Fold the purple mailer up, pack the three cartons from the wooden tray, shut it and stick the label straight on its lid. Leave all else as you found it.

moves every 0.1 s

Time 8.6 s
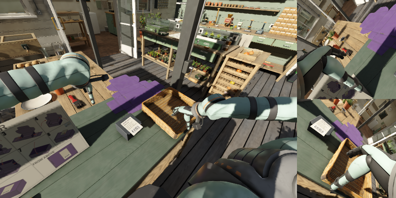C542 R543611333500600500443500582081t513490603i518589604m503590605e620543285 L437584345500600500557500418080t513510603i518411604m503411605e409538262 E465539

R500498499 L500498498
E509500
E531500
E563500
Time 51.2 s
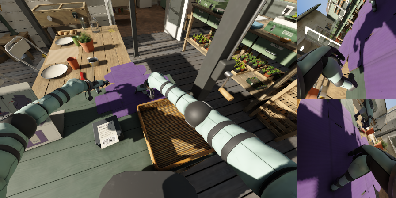C551 R488642373506598516406500534062t513489603i513590603m505536563e542582299 L423639384504594535438530428028t513489591i513433591m505464562e398581286 E500545

hold
hold
Ri504497501 L503506506500501500500
Rt503507502 L506512509500502500500
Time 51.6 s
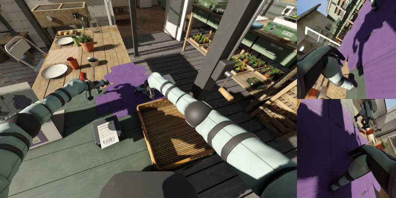C551 R488642373506598516406500534062t513489603i513590603m505536563e542582299 L424640386505594535437530428028t513489591i513433591m505464562e400582287 E500545

Ri505496502 L508512507
L506508504
Ri504496502 L506504503
L508501503
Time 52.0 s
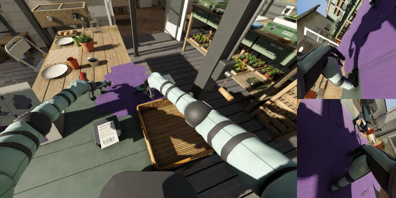C551 R488642374506598516406500534062t513489603i513590603m505536563e542582299 L426643388505594535436530429028t512489591i513433591m505464562e406585290 E500545

Ri504495502 L509501504
L508500504t501501500
Rt503508502i504495502 L505499502
L503497501t502500500
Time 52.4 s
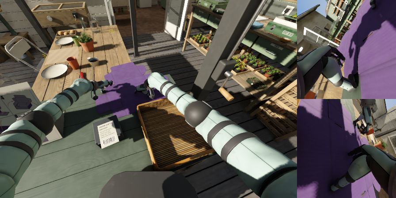C551 R488642373506598516406500534062t513488603i513590603m505536563e542582299 L428643389505594535436529429029t512490591i513433591m505464562e408584291 E500545

Ri504494502 L502494501
Rt503509503 L503490501
L505488502501500499500
L506485502501501497500
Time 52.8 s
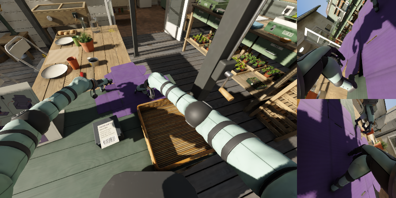C551 R489642374505598517406499534062t513489603i513590603m505536563e543582299 L429639389506593535436531429030t512491591i513433591m505464562e406583290 E500545

Rt503510503 L508484503502501495500t503498499
Ri504493502 L510484504502501495500t503497498
L513485505502501495500
Ri504492503 L516486507502501495500
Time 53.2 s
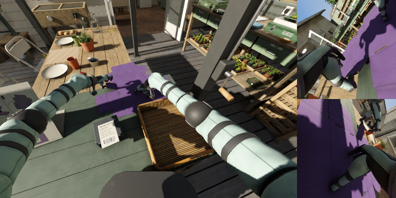C551 R489642374505598517406499534062t512489603i512590603m505536563e543582299 L432633390512592538437536431029t512490591i513433591m505464562e404582290 E500545

Ri505491503 L519488508502501495500t504497499
Ri505489503 L521491508502501495500e509500506
Ri505488503 L525496510502501496500e514500508
Rt504511503i505486504 L527501511t505501500
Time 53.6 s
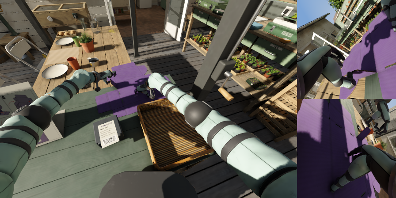C551 R489642374505598517406499534061t512489603i512589603m505536563e542582300 L440626395518590540439542433023t512484589i513433591m505464562e407580294 E500545

Ri505485504 L528506512503500501500t505504501
Ri505485504 L527510512506499504500t505506501
Rt505511503 L522510510508499505500t503508501
L516504507508499506500
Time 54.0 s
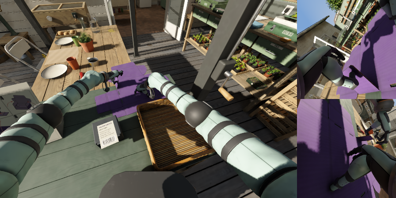C551 R488642373504599517406498534061t514488603i515588604m505536563e542582299 L449629398512587547436544436028t516489590i513433591m505464562e414581295 E500545

L513504504508499506500t499504500
L514505505509499507500t498503500
Rt502512503i502486503 L516511506510498509500t498502500
Rt502513503 L517515507510497509500t498501499
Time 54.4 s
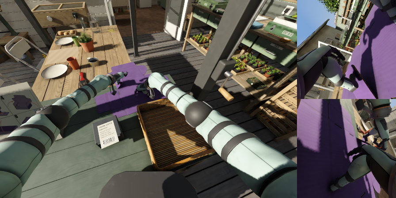C551 R488642374504598517406498534061t513488603i514588604m505536563e542582299 L455632401501581559433544441030t514491591i513433591m505464562e419584296 E500545

L514516506509498508500t499500499
L511516505507498506500t499499499
Ri502486503 L506515504504498504500
Rt502514504 L504513501502499502500t499499499
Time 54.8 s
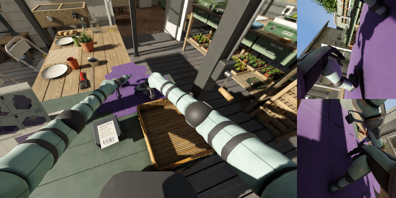C551 R488642373504598517406499533061t513488603i514588604m505536563e542582299 L459638403494575566431544443029t513490591i513433591m505464562e431590295 E500545

L502509499
Rt503515504 L501505499
Lt502501500
Lt504502500
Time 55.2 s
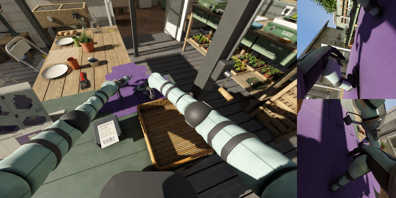C551 R488642374505598517406499534060t512489603i513588604m505536563e542582300 L459640403493575566430544443027t510488590i513433591m505464562e435591296 E500545

hold
hold
Lt506502500
L500503501501501499500t506503501
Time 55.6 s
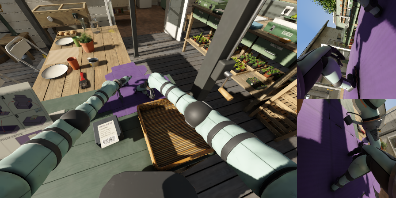C551 R488642374505598517406499534060t512490603i512589604m505536563e542582300 L459639404493575566430543443027t511488590i513433591m505464562e435590296 E500545

Rt505513504
L500501500t506503501
L498493501500500499500t507503500
L496483500498500497500t507502500
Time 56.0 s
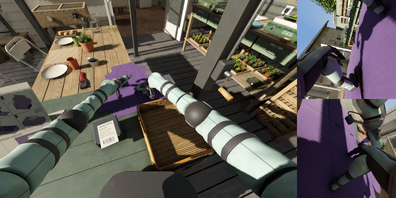C551 R488642373504598517406499533060t513490603i514588604m505536563e542582299 L459637403493575565430543443029t516490591i513433591m505464562e432590296 E500545

Rt505513503 L492474496495502493500t504501500
Rt504513503 L486471491492504490500t500500499e454476501
L480469490489504488500t497499500e459476499
L476469490487503487500t496499500e467481496
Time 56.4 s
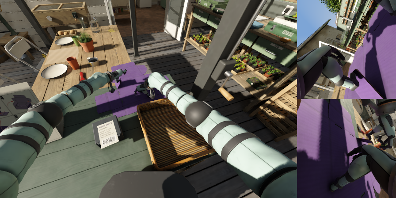C551 R488642373505598517406499533060t513489603i514588604m505536563e543582299 L454627400505582557434546441029t517490591i513433591m505464562e415580296 E500545

L469475487488502489500t496499500
L462485482489502492500
Ri502486503 L464493475489502494500
Rt504514503 L472498468489501495500
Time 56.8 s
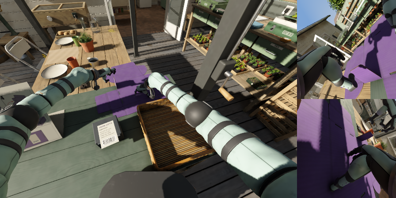C551 R488642373505598517406499533060t513489603i513588604m505536563e542582299 L438620390518589541439543434028t513489591i513433591m505464562e400576290 E500545

L486504462488501498500
Ri502486503 L500509458488501500500
Rt504515504 L506512456488501501500e475477485
Ri502486503 L508513455488501501500e480476488
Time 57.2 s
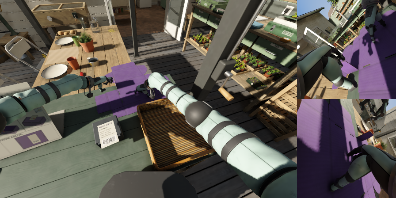C551 R488642373505598517406499533060t513489603i513588604m505536563e543582299 L437623373519594527438533428028t513489591i513433591m505464562e387568282 E500545

Rt504515504 L508513456488501501500e484478489
L508513456488502501500e488481491
L510517458490502501500
L512520460492501501500
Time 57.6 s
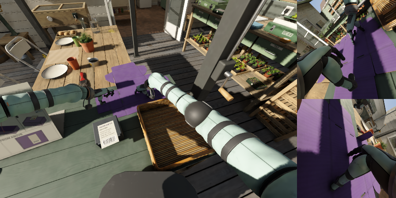C551 R488642374504598517406499533059t513490603i513588604m505536563e542582299 L441631352517598511437519425028t513489591i513433591m505464562e381560278 E500545

L515525462
L515526467
Rt504513503 L511516480
L504505493
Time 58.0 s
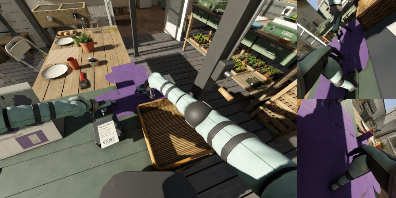C551 R488642374505598517406499533059t513490603i513587604m505536563e542582299 L446640340517598509436518425028t513489591i513433591m505464562e380564275 E500545

Rt504512503
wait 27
Rt505512503
hold
hold
hold
hold
Ri502487503
hold
hold
hold
hold
hold
hold
hold
hold
hold
hold
hold
hold
hold
hold
hold
hold
hold
hold
hold
hold
hold
hold
hold
hold
Rt506512502
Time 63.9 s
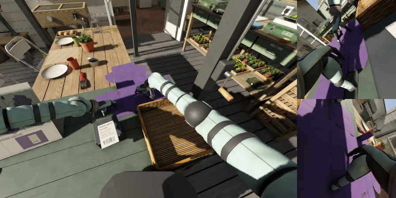C551 R488642374505598517406499533060t513490603i513587604m505536563e542582299 L446640340517598508436517425028t513489591i513433591m505464562e380565274 E500545

hold
hold
Rt506512503
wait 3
Rt506511502
hold
hold
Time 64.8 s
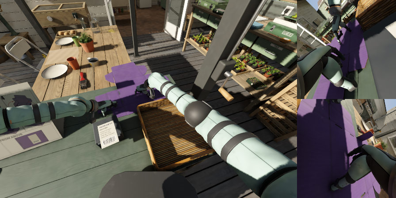C551 R488642374505598517406499533060t513490603i513588604m505536563e542582299 L446640340517598508436517425028t513489591i513433591m505464562e380565274 E500545

hold
Rt506510502
hold
hold
Ri503486503
hold
hold
hold
Rt506509502
hold
hold
Rt505509502
hold
hold
hold
hold
hold
Rt504509502
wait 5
Rt504508501
hold
hold
hold
Rt504507501
Rt504506501
hold
hold
Rt504505500
hold
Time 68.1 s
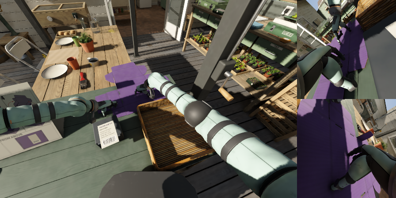C551 R488642374505598517406500533059t513490603i513588604m505536563e542581299 L446640340517598508436517425028t513489591i513433591m505464562e380565274 E500545

Rt504504500
Rt504504500
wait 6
Rt505506501
hold
hold
hold
Rt504506502
Rt504507502
hold
R504511497
hold
hold
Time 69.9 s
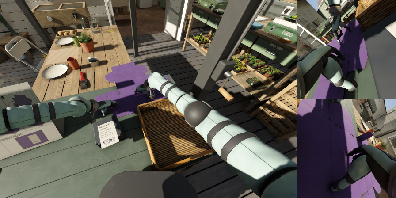C551 R488642374505598517406499533060t512489602i513588604m505536563e542581299 L446640340517598508436517425028t513489591i513433591m505464562e380565274 E500545

hold
hold
hold
hold
hold
hold
hold
hold
hold
Rt505506501
Rt504506501
hold
hold
hold
Rt504505501
hold
hold
hold
hold
hold
hold
hold
Rt504504500
hold
hold
hold
Rt504505501
hold
Rt504506502
hold
Rt504507502
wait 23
Rt505506501i504486503
hold
R504509497
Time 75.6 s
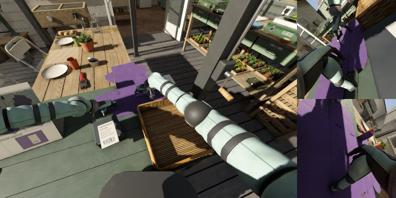C551 R488642374505598517406499533060t512490602i513588604m505536563e542581299 L446640340517598508436517425028t513489591i513433591m505464562e380565274 E500545

R504500497
R504491497t504505501
R510490500500502500500t501501501
R514494501500504500500t497496501i499501501 L501499498
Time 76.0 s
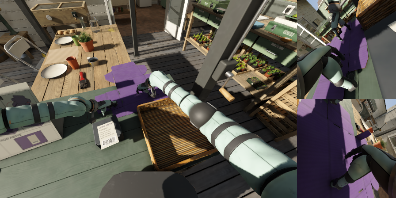C551 R491639373506599516406500535049t516494603i517575607m505536563e547584298 L446640339517598508436517425028t513489591i513433591m505464562e380564272 E500545

R510503500i497511498 L502505500
R505511499t497497500i496513497 L503511502500501500500
R502511498 L504511502
R501510497t499499500i498507498 L505507501
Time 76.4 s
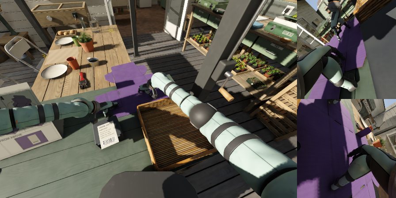C551 R492642374505599516407499537059t512489603i512586605m505536563e547584298 L447644341517598508436517425028t513489591i513433591m505464562e381566275 E500545

R501509498i500505498 L506504502
Ri501505498 L508502504
Rt502501500i502505498 L509501505
Rt503501501i503505499 L508501504
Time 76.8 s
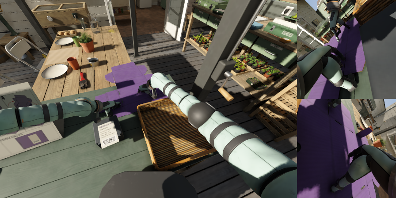C551 R492642375506599516407499537061t511488602i511587604m505536563e545583299 L450644343517598508436517425028t512489591i513433591m505464562e383568277 E500545

Ri503506499 L505499502
Rt503502501i503506498 L502497501
Ri504503499 L502494501
R503507498500500500500t504503501 L503490501500500499500t501499499
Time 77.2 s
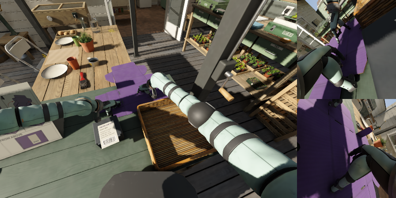C551 R492642374506599516407500537063t512487602i512590603m505536563e546583299 L450643343517598508436517425029t512490591i513433591m505464562e383568277 E500545

Rt504504502 L505487501501500498500
Ri503502500 L506485502502500497500
Rt504505502i503501500 L508484503502500496500t502498499
L510483505502499495500
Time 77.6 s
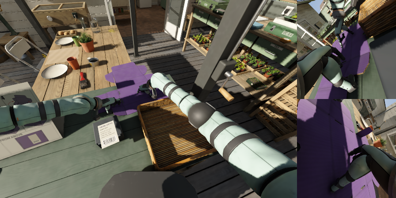C551 R493642375506598516407500537063t512488603i512591603m505536563e546583299 L452638343521597510436521426029t512490591i513433591m505464562e382566277 E500545

L513483506502499494500t503497499
Rt505505502i503499501 L515485507502499494500
R502507498t506505502i504498501 L518487508502499495500
Rt507506502 L521491509502500495500
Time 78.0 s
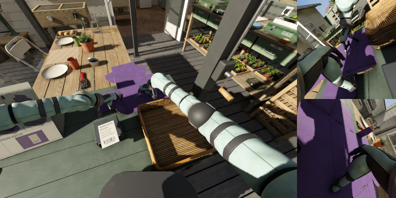C551 R493643375506598517407500537063t510488602i512592603m505536563e546583299 L456630346528595513439528426029t513490590i513433591m505464562e382565277 E500545

Rt508506502i504497501 L524496511502500496500t502497499
Rt509506502 L527501513
Rt510506502i504497501 L528507513t501500500
Rt511506503 L528509514500499500500
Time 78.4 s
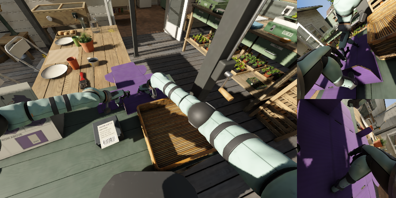C551 R492642374506598516407500537063t511487602i514590603m505536563e545583298 L468629350530594513439530426026t515486590i513433591m505464562e387570281 E500545

L525505512500500503500t500502500
Rt509508503i502497502 L524507510499500505500t499502500
L522513509498500505500
Rt509508503 L519516508498500505500t499502500
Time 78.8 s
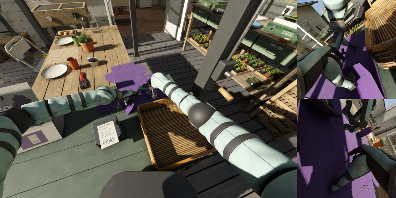C551 R492642374506598517407499537063t512488603i514591603m505536563e546584299 L476633354525596511438524426027t514488590i513433591m505464562e397575288 E500545

Rt509508503i502495502 L514517506499500504500t499502500
L510517504499500503500
Rt509508503i501494502 L507515503t499501500
L504511502
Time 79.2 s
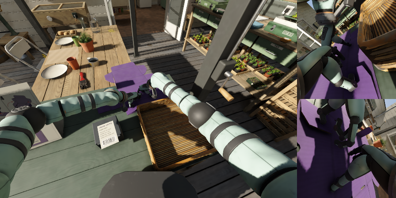C551 R492642374506598517407500536062t512489603i514591603m505536563e546583298 L481641356521597509437520425029t513489590i513433591m505464562e404579291 E500545

Ri501493503 L501506501
Rt510509503
Ri502492503
hold
Rt511509503i502493503
Rt512509503i502492503
hold
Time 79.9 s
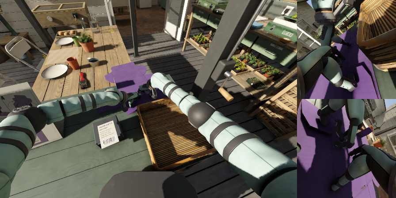C551 R492642375506598517407500536062t512489603i513590603m505536563e545583299 L481641357520598509437520425028t513489590i513433591m505464562e404579291 E500545

hold
Rt512509503
Ri502491503 L501503500
Rt513510503 L499495500
L497485499501500499500
L492474497502500496500
Ri501491503 L486468493503500494500t501501500
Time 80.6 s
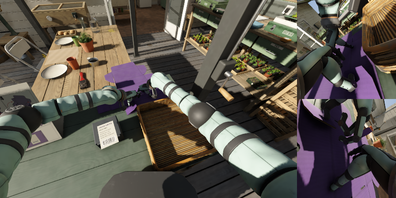C551 R492642374506598517407499536062t513489603i514590604m505536563e545583298 L480637356521597510437521425029t512489591i513433591m505464562e400577289 E500545

Rt511510502 L481466491503500494500t501500500
Rt511511502i500490503 L477469489502500494500
L469477486501500495500t500499500
L460486483501500497500
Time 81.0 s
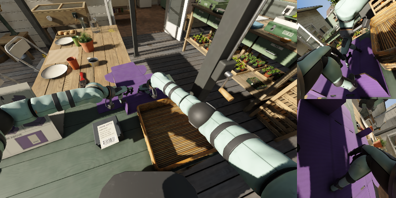C551 R492642374506598517407500536062t513488603i513589604m505536563e546583298 L471624352529595514439530426029t513490591i513433591m505464562e388569282 E500545

L455493484
Rt511512503 L454497488
Ri501490503 L454503499500500503500
L455509509500500507500
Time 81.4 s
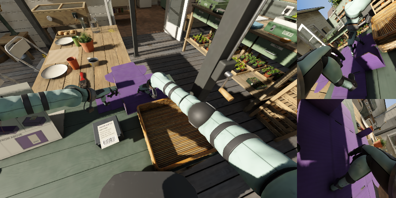C551 R492642374506598516407500536061t513489603i513589604m505536563e546583299 L449622347530594515439531427028t513489591i513433591m505464562e378557274 E500545

L457513514500500508500
Ri501490503 L457514515500501508500
Rt510512503 L457515515500501509500
L460518514500500509500
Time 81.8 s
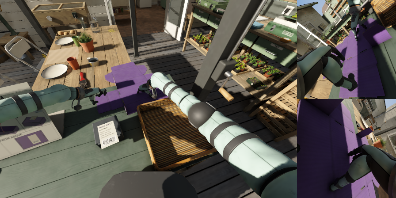C551 R492642374506598516407500536061t514489603i513589604m505536563e546583299 L431627352520597515436524427028t513489591i513433591m505464562e377562270 E500545

L468528509498500509500e505512504
L477534502497500509500
Rt510512503 L488523500498500507500
hold
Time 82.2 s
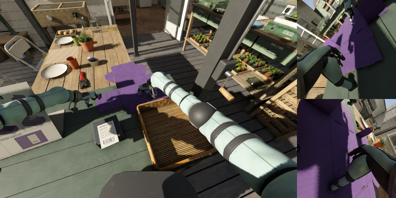C551 R492642374506598516407500536061t514489603i513589604m505536563e546584298 L418639354507599512433513427028t513489591i513433591m505464562e379567271 E500545

Rt509513503 L500500500
hold
Ri501489503 L501500500500499500500
L503506501
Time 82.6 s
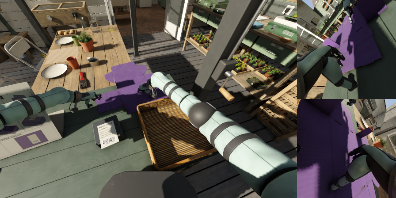C551 R492642374506598516407500536061t513489603i513589604m505536563e546583299 L418640354506599512434513426028t513489591i513433591m505464562e379567271 E500545

L505511501500499500500
L506511501
Rt508513503 L506507502
L507503503
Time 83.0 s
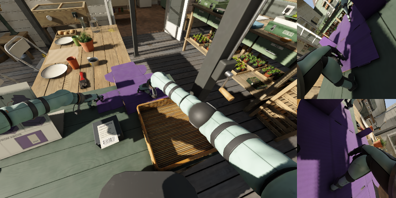C551 R492642374506598516407500536061t513489603i513589604m505536563e546583299 L420644355506599512434513426028t513489591i513433591m505464562e381570273 E500545

L508501503
L508501503
L508500503
L506499502
